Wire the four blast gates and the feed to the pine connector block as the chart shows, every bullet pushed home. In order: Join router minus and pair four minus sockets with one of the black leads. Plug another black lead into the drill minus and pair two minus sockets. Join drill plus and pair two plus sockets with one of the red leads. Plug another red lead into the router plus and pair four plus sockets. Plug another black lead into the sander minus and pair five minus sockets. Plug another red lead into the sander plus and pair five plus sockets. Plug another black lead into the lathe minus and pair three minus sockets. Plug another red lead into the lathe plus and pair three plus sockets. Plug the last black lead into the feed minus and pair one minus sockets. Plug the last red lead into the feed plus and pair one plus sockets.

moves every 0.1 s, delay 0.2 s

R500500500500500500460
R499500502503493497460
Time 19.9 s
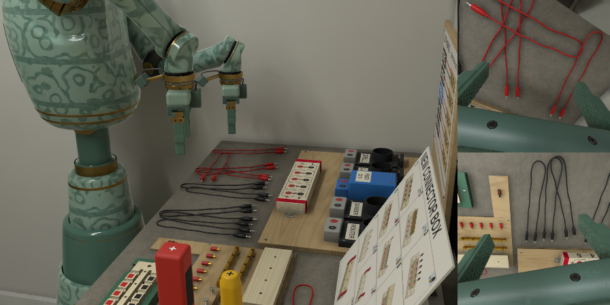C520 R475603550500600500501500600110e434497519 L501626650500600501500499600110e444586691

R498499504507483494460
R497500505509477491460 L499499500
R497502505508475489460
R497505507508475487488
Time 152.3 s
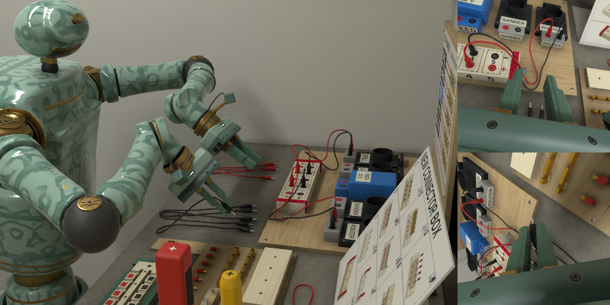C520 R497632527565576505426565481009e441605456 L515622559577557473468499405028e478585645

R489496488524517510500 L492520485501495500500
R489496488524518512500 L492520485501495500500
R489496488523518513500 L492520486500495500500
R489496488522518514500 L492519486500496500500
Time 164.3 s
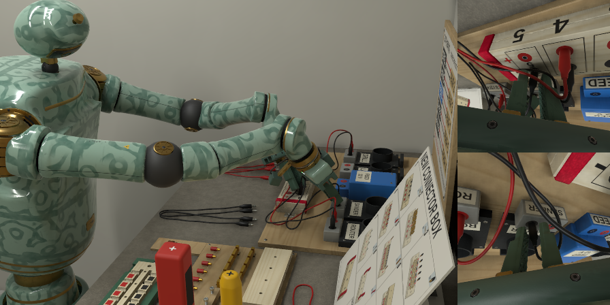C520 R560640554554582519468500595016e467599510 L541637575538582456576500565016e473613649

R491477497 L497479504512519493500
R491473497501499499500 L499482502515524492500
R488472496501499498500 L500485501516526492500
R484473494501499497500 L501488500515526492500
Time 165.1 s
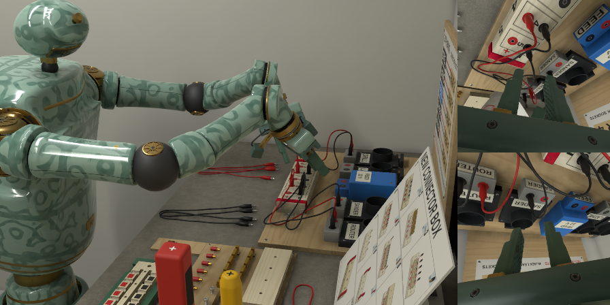C520 R550620551558578522466500594028e465595492 L540624577532588466594468505028e477601645

R471490492502499498500 L502494500514527494500
R470493491502499498500 L503494501514527494500
R470495491502498498500 L503496500513528495500
R470496491502498498500 L503496500513528495500
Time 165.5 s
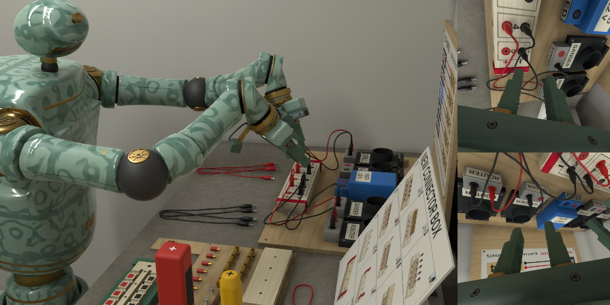C520 R538614548562575524464500593028e460594480 L541621577528592472584462461028e478597639

R469497491501498497500 L503496500513529495500
R469498491501499497500 L502497499512529496500
R469499491502499498500 L503497499512528497500
R470500491502498498500 L503498500512529497500
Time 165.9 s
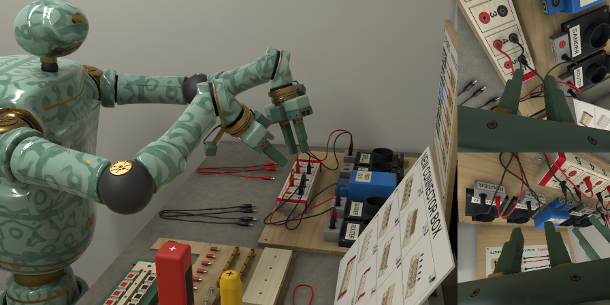C520 R523613544565571527462500592028e454595469 L543619577524595479552469420028e479593633

R470501490501498497500 L503498500512529497500
R469502491501499497500 L503498500511529498500
R470501491501499498500 L503498500511529499500
R473501492501498498500 L503499500510529499500
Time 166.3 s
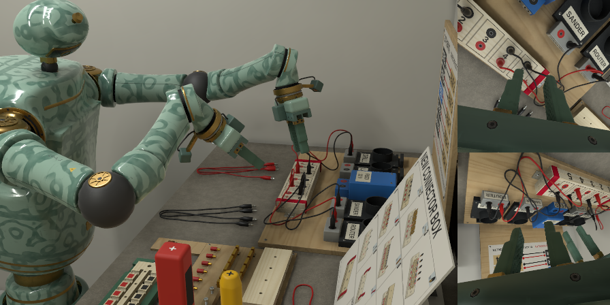C520 R512613541567568529460500592028e447597461 L544619577521597485517481403028e479589626

R477501493501498498500 L503499500510530499500
R482501495501499498500 L503499500509528499500
R490500497 L502499500506517500500
L500500500502506500500
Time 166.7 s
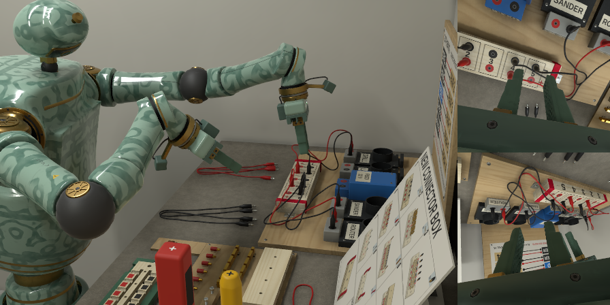C520 R500613538570564532458500591028e441598455 L546619576516598492469498405028e477585617

hold
hold
hold
hold
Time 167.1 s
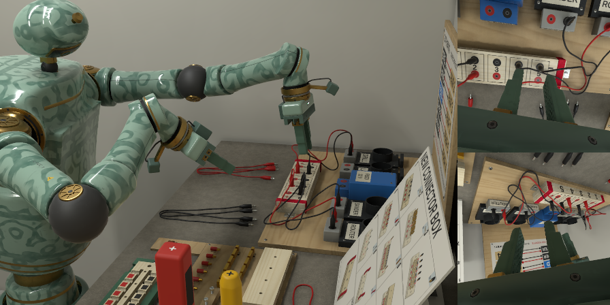C520 R499613538570564532458500591028e441598454 L546619576516598493464499407028e477584616

B500500504
B500500516
B500499533
B501499548
B501499559
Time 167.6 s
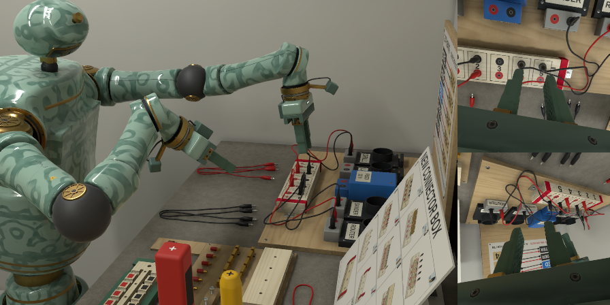C520 R501613544568564535454500589028e446598458 L546619585516598494468499405028e475584621

B501499566
B500499566
B500499561
B501499551
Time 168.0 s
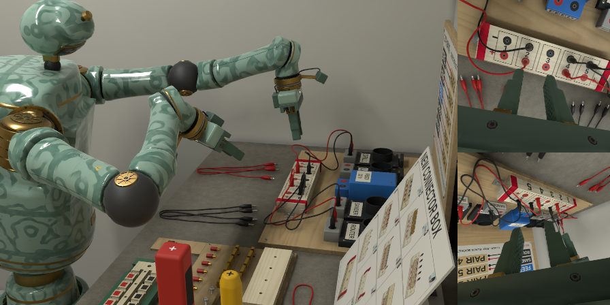C520 R505613568560564547438500579028e467598473 L541619617517598497486499401028e465584639

B501499536
B500499519
hold
hold
